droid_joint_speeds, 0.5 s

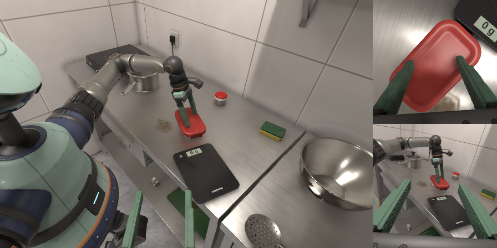R joints 41 27 1 119 -65 83 -27, 351 -88 269, -4 100 -7, 100 5 7, 80. L joints -48 92 63 118 -85 84 11, 397 373 82, 32 -12 -94, -34 -94 0, 71. Torso joints 291. Camera 393 -276 622, -2 75 -66, 100 5 3

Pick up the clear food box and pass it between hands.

[0.00, 0.00, 0.00, 0.00, 0.00, 0.00, 0.00, 0.00, 0.13, -0.30, 0.07, -0.23, 0.31, -0.05, -0.79, 0.00, 0.000]
